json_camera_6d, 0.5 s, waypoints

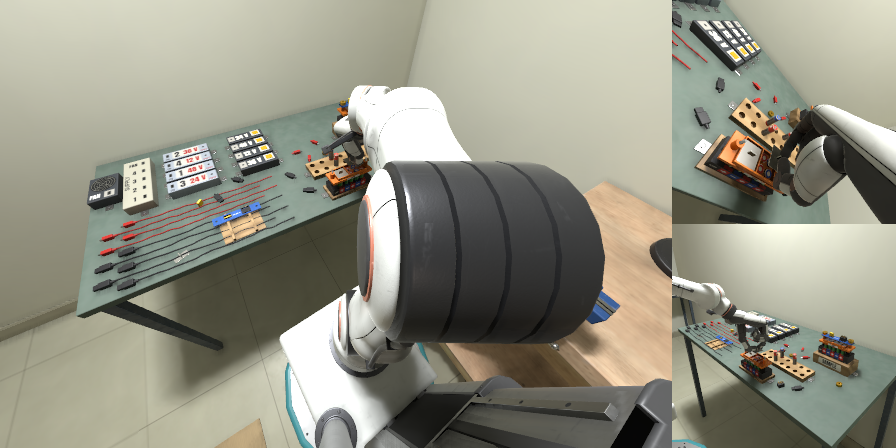R 59 -218 754, 23 43 87, -39 -78 49, 0, tips 24 56 154, 26 75 157, 10 63 95, -14 60 84, -31 57 77. Base. Camera 589, 0 -60 -80
{"arm": {"position": [0.059, -0.218, 0.754], "rotation": [-0.890, 0.455, 0.008, -0.394, -0.779, 0.489], "gripper": 0.000, "thumb": [0.024, 0.056, 0.154], "index": [0.026, 0.075, 0.157], "middle": [0.010, 0.063, 0.095], "ring": [-0.014, 0.060, 0.084], "little": [-0.031, 0.057, 0.077]}, "base": [0.000, 0.000, 0.000]}

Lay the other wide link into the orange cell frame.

{"arm": {"position": [0.060, -0.210, 0.763], "rotation": [-0.890, 0.455, 0.008, -0.394, -0.779, 0.488], "gripper": 0.000, "thumb": [0.025, 0.058, 0.153], "index": [0.027, 0.073, 0.155], "middle": [0.009, 0.063, 0.094], "ring": [-0.014, 0.059, 0.084], "little": [-0.030, 0.057, 0.077]}, "base": [-0.001, 0.000, 0.000]}
